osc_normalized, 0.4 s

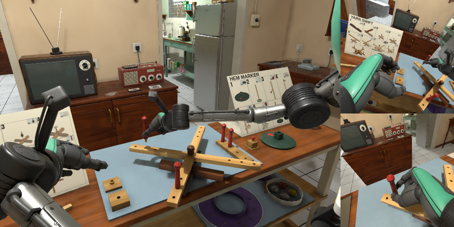R 628 -51 152, 64 32 -70, 47 -88 3, 3, tips 16 34 124, 16 58 125, 7 45 63, -10 43 56, -22 42 51. L 443 263 284, 7 -79 -62, -100 -9 0, 48, tips 15 -15 124, 21 -78 125, 4 -78 125, -12 -79 122, -27 -81 109. Base. Camera 62 443 552, 61 -68 -40, -75 -66 -2

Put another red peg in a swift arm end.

[0.005, 0.007, -0.038, 0.000, 0.000, 0.000, 0.99, 0.000, 0.000, 0.000, 0.000, 0.000, 0.000, 0.000, 0.000, 0.000, 0.000, 0.000, 0.000, 0.000, 0.000, 0.000, 0.000, 0.000, 0.000, 0.000, 0.000, 0.000, 0.00, 0.000, 0.000, 0.000, 0.000, 0.000, 0.000, 0.000, 0.000, 0.000, 0.000, 0.000, 0.000, 0.000, 0.000, 0.000, 0.000, 0.000, 0.000]
